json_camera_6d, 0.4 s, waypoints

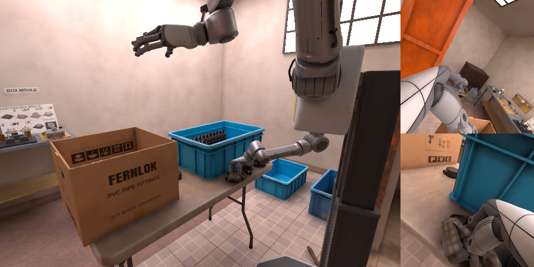R 207 272 1233, -15 99 6, -80 -16 57, 0, tips 17 39 135, 26 53 135, 7 52 135, -11 47 60. L -152 -273 644, -72 21 66, 65 -13 75, 104, tips 9 10 133, 25 -112 135, 7 -113 135, -11 -113 131. Base. Camera 612, -1 -96 -26
{"right": {"position": [0.207, 0.272, 1.233], "rotation": [-0.575, -0.038, -0.817, -0.804, -0.158, 0.573], "gripper": 0.000, "thumb": [0.017, 0.039, 0.135], "index": [0.026, 0.053, 0.135], "middle": [0.007, 0.052, 0.135], "ring": [-0.011, 0.047, 0.060]}, "left": {"position": [-0.152, -0.273, 0.644], "rotation": [-0.242, -0.969, 0.046, 0.648, -0.126, 0.751], "gripper": 0.104, "thumb": [0.009, 0.010, 0.133], "index": [0.025, -0.112, 0.135], "middle": [0.007, -0.113, 0.135], "ring": [-0.011, -0.113, 0.131]}, "base": [0.000, 0.000, 0.000]}

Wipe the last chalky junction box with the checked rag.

{"right": {"position": [0.203, 0.284, 1.221], "rotation": [-0.579, -0.044, -0.814, -0.802, -0.149, 0.579], "gripper": 0.000, "thumb": [0.022, 0.077, 0.116], "index": [0.019, 0.035, 0.127], "middle": [0.005, 0.035, 0.125], "ring": [-0.011, 0.047, 0.059]}, "left": {"position": [-0.154, -0.274, 0.647], "rotation": [-0.242, -0.969, 0.049, 0.648, -0.124, 0.751], "gripper": 0.104, "thumb": [0.009, 0.010, 0.133], "index": [0.025, -0.112, 0.135], "middle": [0.007, -0.113, 0.135], "ring": [-0.011, -0.113, 0.131]}, "base": [0.000, 0.000, 0.000]}
